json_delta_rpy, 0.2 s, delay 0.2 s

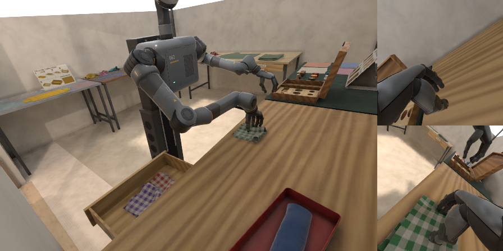R 411 205 833, 0 -1 -100, 6 100 -1, 60, tips 17 9 124, 27 85 125, 6 85 124, -16 85 121. L 411 472 963, 21 3 -98, -96 -19 -21, 28, tips 17 -25 124, 26 -69 125, 6 -69 125, -15 -69 121. Base. Camera 749 -716 1379, -58 66 -47, 78 61 -11

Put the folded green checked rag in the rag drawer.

{"right": {"position": {"x": 0.1, "y": 0.2, "z": -5.1}}}
